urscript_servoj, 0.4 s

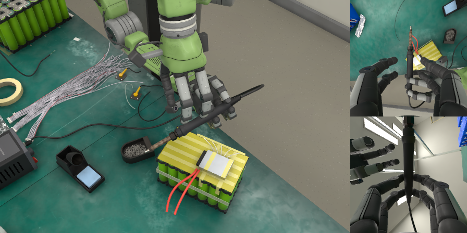R joints -39 4 29 70 36 29 137, 626 153 331, 82 29 50, 36 42 -83, 12, tips 19 -14 145, 18 15 145, -18 12 144, -18 -12 144. L joints -16 46 70 10 50 -149 96, 651 84 367, 26 11 -96, -87 -40 -29, 48, tips 19 32 147, 18 -32 146, -18 -32 146, -18 32 146. Torso joints 638. Camera 1083 75 879, -62 -2 -78, -3 100 0
servoj([-0.6872, 0.0683, 0.5031, 1.2237, 0.6290, 0.5119, 2.3968]) # right
rq_move(230) # right
set_thumb([0.019, -0.014, 0.145]) # right
set_index([0.018, 0.015, 0.145]) # right
set_middle([-0.018, 0.012, 0.144]) # right
set_ring([-0.018, -0.012, 0.144]) # right
servoj([-0.2781, 0.8069, 1.2273, 0.1798, 0.8706, -2.6088, 1.6726]) # left
rq_move(158) # left
set_thumb([0.019, 0.032, 0.147]) # left
set_index([0.018, -0.032, 0.146]) # left
set_middle([-0.018, -0.032, 0.146]) # left
set_ring([-0.018, 0.032, 0.146]) # left
set_torso([0.638])

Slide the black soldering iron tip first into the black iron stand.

servoj([-0.6610, -0.0088, 0.6062, 1.1910, 0.9003, 0.6043, 2.1533]) # right
rq_move(254) # right
set_thumb([0.019, 0.007, 0.135]) # right
set_index([0.018, -0.017, 0.127]) # right
set_middle([-0.018, -0.016, 0.129]) # right
set_ring([-0.018, 0.015, 0.129]) # right
servoj([-0.2975, 0.8941, 1.1438, 0.1980, 0.8411, -2.5673, 1.6406]) # left
rq_move(156) # left
set_thumb([0.019, 0.032, 0.146]) # left
set_index([0.018, -0.033, 0.146]) # left
set_middle([-0.018, -0.033, 0.146]) # left
set_ring([-0.018, 0.033, 0.146]) # left
